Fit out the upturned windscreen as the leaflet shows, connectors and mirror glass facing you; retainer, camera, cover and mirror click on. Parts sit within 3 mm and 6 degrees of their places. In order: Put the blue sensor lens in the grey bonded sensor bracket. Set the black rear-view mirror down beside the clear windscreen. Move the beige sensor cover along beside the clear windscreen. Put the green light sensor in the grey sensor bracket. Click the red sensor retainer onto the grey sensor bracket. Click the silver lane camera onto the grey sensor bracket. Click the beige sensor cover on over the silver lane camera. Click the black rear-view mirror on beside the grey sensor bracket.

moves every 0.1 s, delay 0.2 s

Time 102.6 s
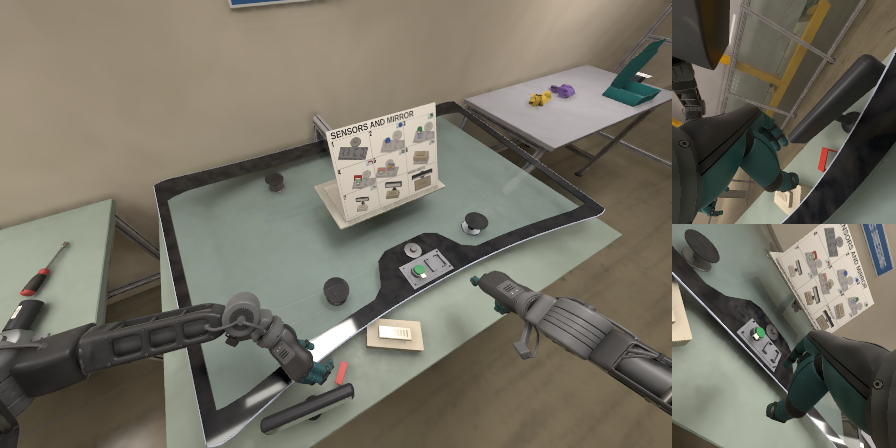C553 R603651301533593517454500589041t515508624i515585625m506543574r490540566e641576198 L487661260552585512453517587044t515483624i521424625m504423625r487423622e372600248

L491510462498511498500
L494506474498508499500
L497503487499504500500
hold
hold
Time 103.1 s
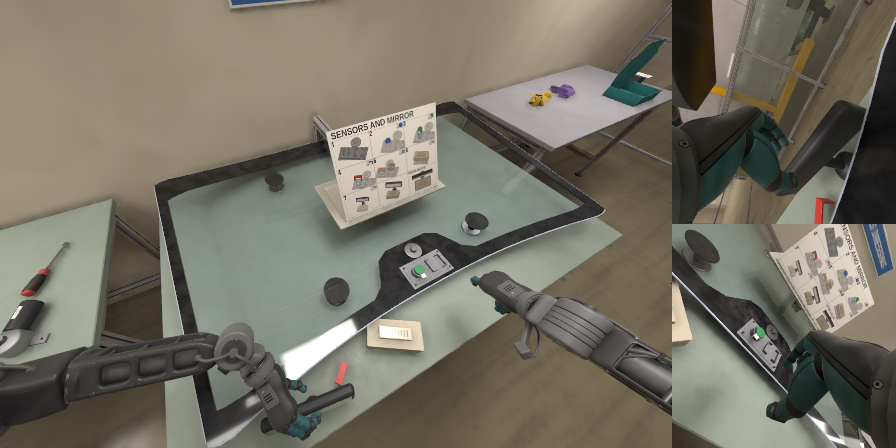C553 R603651301533593516455500589041t515508624i515585625m506543574r490540566e641576198 L483666242556583501469521593044t515483624i521424625m504423625r487423622e370601243

L500500500
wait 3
L499512499
L499523498
L500524497
L500519499500501501500
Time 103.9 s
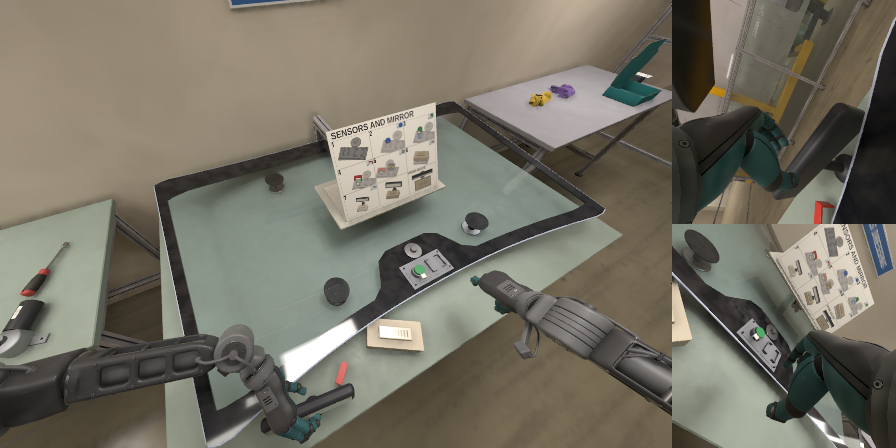C553 R603651301533593516455500589041t515508624i515585625m506543574r490540566e641576198 L482669242556583500469520593044t515483624i521424625m504423625r487423622e371603243

R500500500 L499511501
L500504501500500500500
hold
Lt500494500i500506500m500506500r500507500
Lt500488500i500512500m500512500r500513500
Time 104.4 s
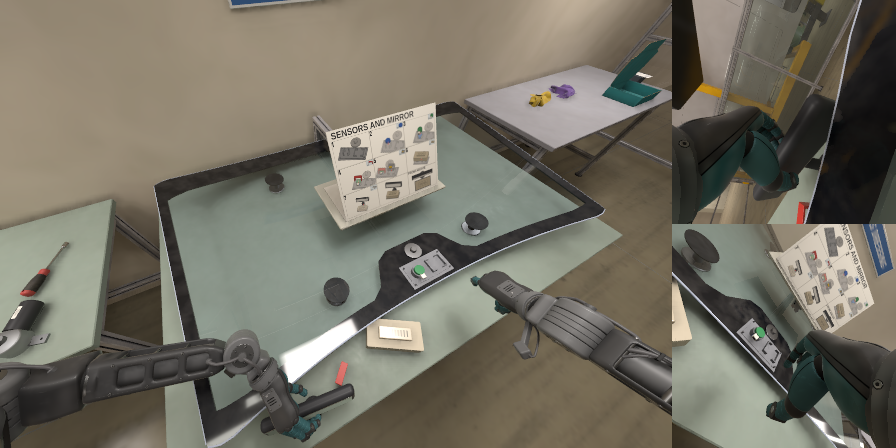C553 R603651301533593516455500589041t515508624i515585625m506543574r490540566e641576198 L482676241556583500469521593044t515483624i521424625m504423625r487423622e372605243

Li500512500m500512500r500512500
Lt500498500i500502500m500501500r500504499
Lt501487496i500505498m500500499r500501499
Lt503472489i500513495m500504497
Lt504464484i499520492m500509496r501506498
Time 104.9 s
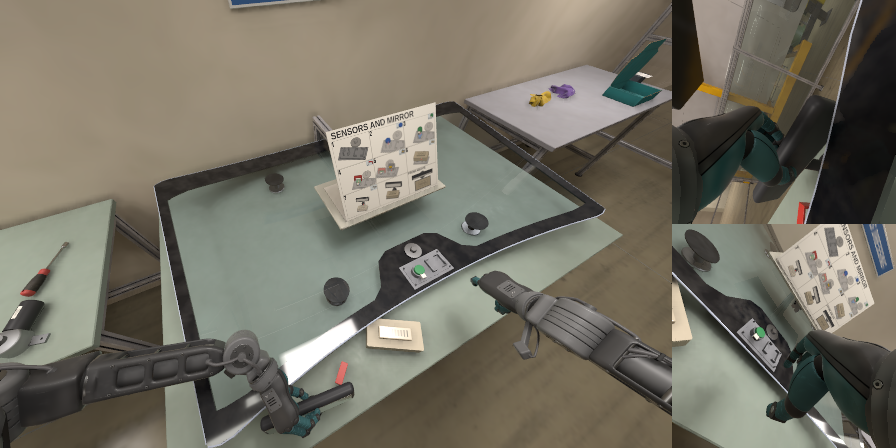C553 R603651301533593516455500589041t515508624i515585625m506543574r490540566e641576198 L482676241556583500469521593027t515474624i521433625m504432625r487434622e372605243

Lt503467485i499521492r501507498
Lt503466485i499525491m500512496
hold
hold
L500485500t502467485i500523492m501510497
